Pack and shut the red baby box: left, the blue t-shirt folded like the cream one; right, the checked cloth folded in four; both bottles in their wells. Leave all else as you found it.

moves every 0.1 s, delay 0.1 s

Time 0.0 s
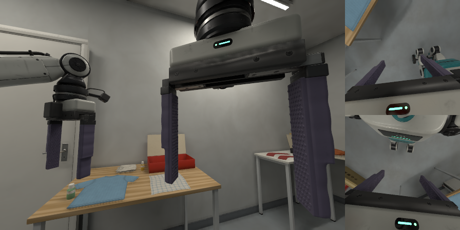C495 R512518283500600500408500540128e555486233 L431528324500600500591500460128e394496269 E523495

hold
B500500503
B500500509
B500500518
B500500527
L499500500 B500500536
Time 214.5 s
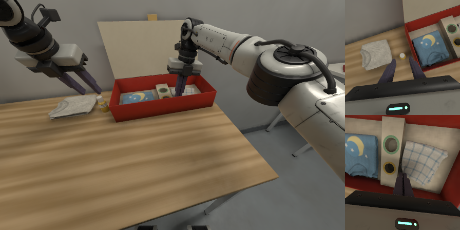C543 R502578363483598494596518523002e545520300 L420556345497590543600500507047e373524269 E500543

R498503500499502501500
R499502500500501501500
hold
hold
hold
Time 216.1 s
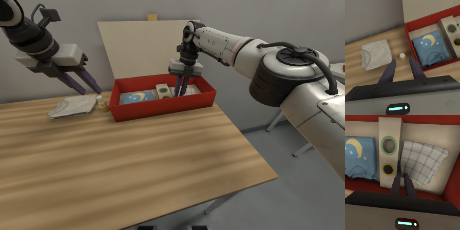C543 R503579364481598493596520520013e546521300 L420556345497590542600500507047e373524268 E500543

R504482501
R506481502
R507483502
R508486501
R507490499e506494499
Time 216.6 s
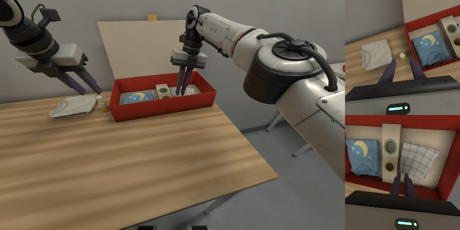C543 R506569364481598494596520520013e540518298 L420556345497590542600500507047e373524268 E500543

R505495499e510494500
hold
hold
hold
hold
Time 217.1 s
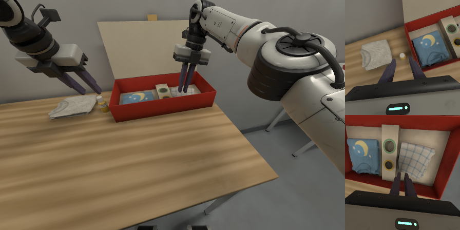C543 R507567364481598494596520520013e542516298 L420556345497590542600500507047e373524268 E500543

hold
R500503502
R501507503
R502510503
R502511503500500499500
R500512503
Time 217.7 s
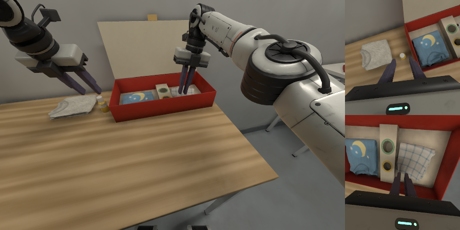C543 R508571365482598494596519520013e539520298 L420556345497590542600500507047e372524268 E500543

R498514502
R497515502e505506501
R496514501e505504502
R494511500e503503501
R492510499
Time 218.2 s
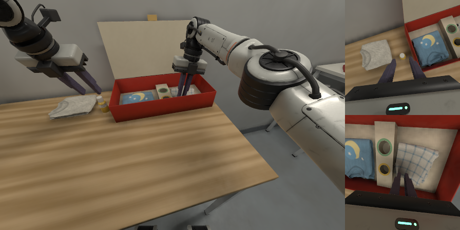C543 R506579366482598493596519520013e540522299 L420556345497590543600500507047e373524268 E500543

R493508499
R494506499
R496502499
hold
R500500500
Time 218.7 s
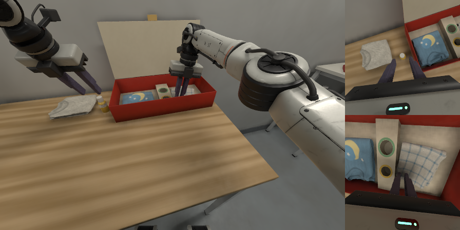C543 R503581365482598494596519520013e541523299 L420556345497590542600500507047e373524268 E500543

hold
hold
hold
R501490500
R502479500e487496495
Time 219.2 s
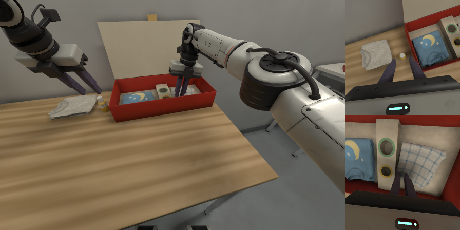C543 R504580365482598494596519520013e540523299 L420556345497590542600500507047e372524268 E500543

R505473500502499499500e503486497
R510473499503498498503
R517470499504498498500
R521469498505497498505
R526473499506497498500
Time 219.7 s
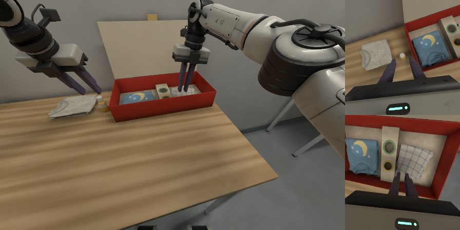C543 R510564365485599500596514525018e551511298 L420556345497590542600500507047e373524268 E500543

R529477499506497498500
R531481500504496497500
R533484501503495497503
R534487501503495497500
R535489501504495497500
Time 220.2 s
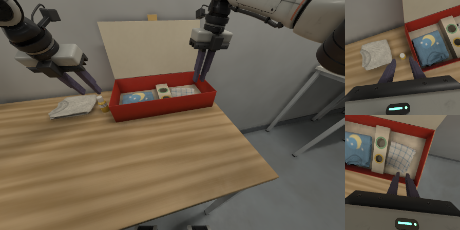C543 R528553365490599508594507534021e567503294 L420556345497590542600500507047e373524268 E500543

R534492502503496497500
R532494502502496498503
R528497502502497498500
R522499502502498498500
R512500501
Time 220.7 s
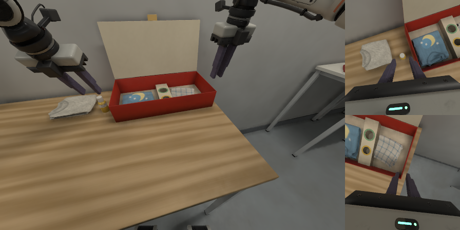C543 R544550366493599512592501540024e578502291 L420556345497590543600500507047e372524268 E500543

hold
hold
hold
hold
R495505502500502500497
R489510504499505500492
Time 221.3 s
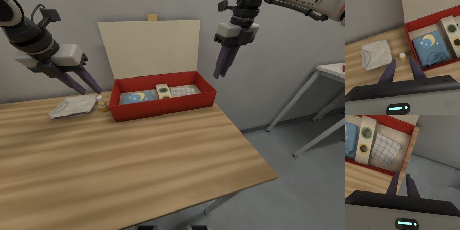C543 R544551367494599513592501539024e578502291 L420556345497590543600500507047e373524269 E500543

R486515506499507500500
R485517507499508501487
R484519508499509501500
R483522508498509500497
R485523508498509500500
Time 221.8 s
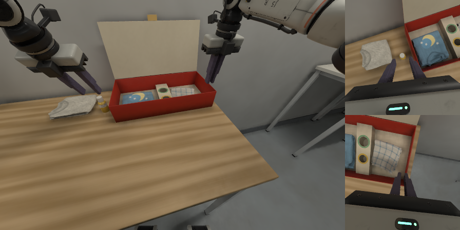C543 R536561370495599510597502524007e569507296 L420556345497590543600500507047e373524268 E500543

R486524508499509500500
R488526508500508499500
R489526508500506499493
R491524507499505500500
R493522505499505500500
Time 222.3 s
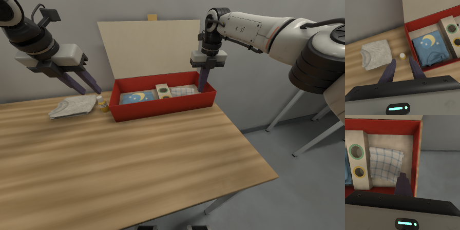C543 R529575375497600509599502510000e559515299 L420556345497590542600500507047e373524268 E500543

R495518503
R498513502
R499510500
R500508500
R500506501
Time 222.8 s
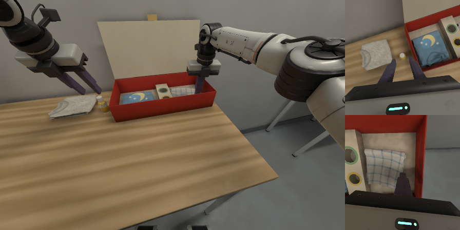C543 R528582375497600508600502508000e558519300 L420556345497590542600500507047e373524268 E500543

R500504501
R500503500
hold
R500503498
R500503495
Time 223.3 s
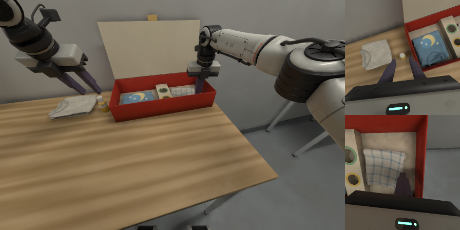C543 R528583375497600509600502508000e559519300 L420556345497590543600500507047e373524269 E500543

R500503494e508493498
R500503494
R500503493
R500503493
R500503494
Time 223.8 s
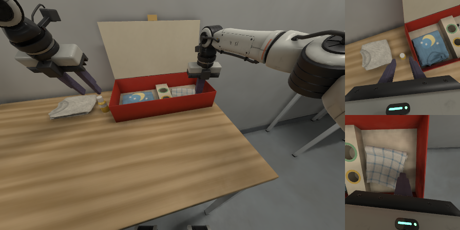C543 R528583372497600509600502508000e564516299 L420556345497590543600500507047e373524269 E500543

R500503494
hold
hold
hold
R500495499
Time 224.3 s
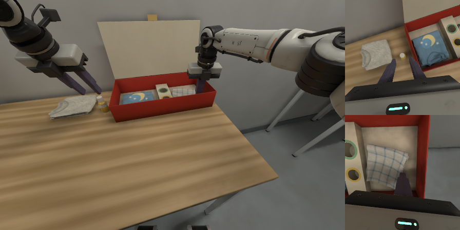C543 R528583371497600509600502508000e565515299 L420556345497590543600500507047e373524269 E500543

R501487499
R501479499
R502475500500500500510
R503472500500499500508
R504470499500498501511
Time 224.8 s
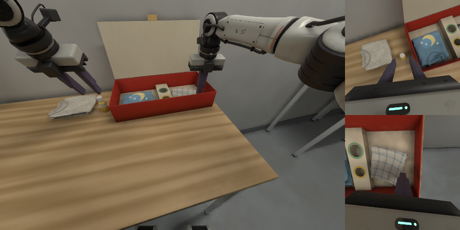C543 R529572371497600509600502508000e564511298 L420556345497590542600500507047e373524268 E500543

R507469498
R509471499500499500517
R511475499499498501500
R515479498499498501521
R519484499500498500500
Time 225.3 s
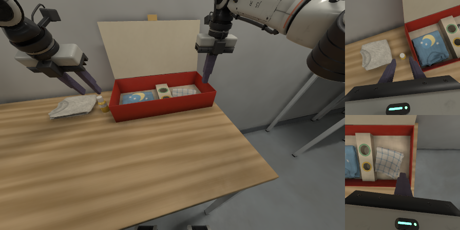C543 R534557370495600508599504512008e564506296 L420556345497590542600500507047e373524268 E500543

R521487499500498500516
R519490499
R517493499500499501500
R510497499
R503499500
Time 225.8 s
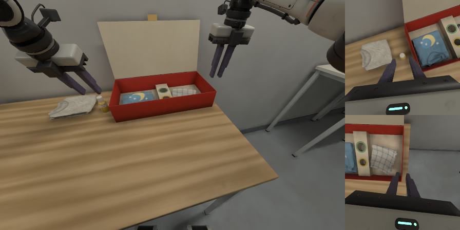C543 R544552369494599508599505514024e569504294 L420556345497590543600500507047e372524268 E500543

hold
hold
L500504502
L499508504500500500496
L499511506
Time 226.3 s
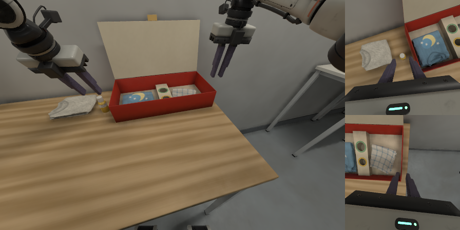C543 R544552370494599508599505514024e568504294 L420558346497591542600500507047e373525269 E500543

L499512507500500500493
L499515507
L499516507
L499515507e501500501
L500514507500499500496e501502502
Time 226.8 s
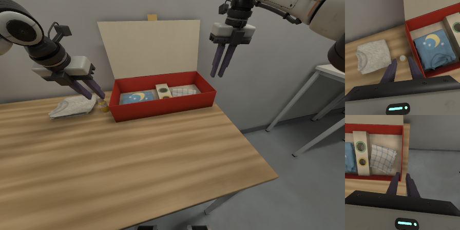C543 R544552370494599508599505514024e568504294 L420566350497591542600500507040e373527269 E500543

L500511506e500504501
L500510504500500500500
hold
hold
L500500500500500500494
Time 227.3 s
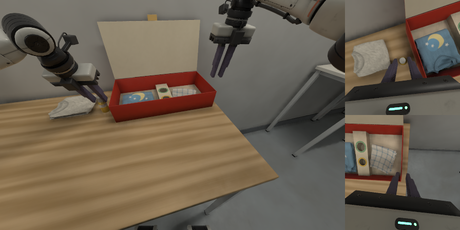C543 R544552370494599508599505514024e568504294 L420570352497591542600500507036e373528270 E500543

hold
L500500500500500500494
hold
L500500500500500500494
hold
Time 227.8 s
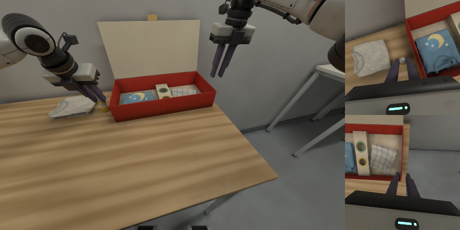C543 R544552370494599508599505514024e568504294 L420570352497591542600500508021e373528270 E500543

L500500500500500500494
hold
L500500500500500500494
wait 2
L499493500
L499485500
L499480500
L499478500
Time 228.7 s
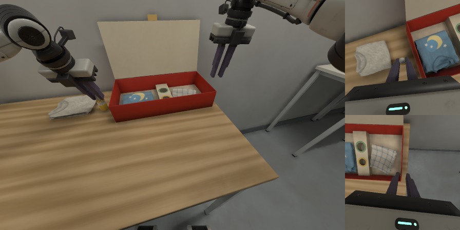C543 R544552370494599508599505514024e568504294 L419564352497591542600500508020e374527271 E500543

L499475499
L500472499500501500500
L503469500
L506466501500502500500
L511472501500503501500
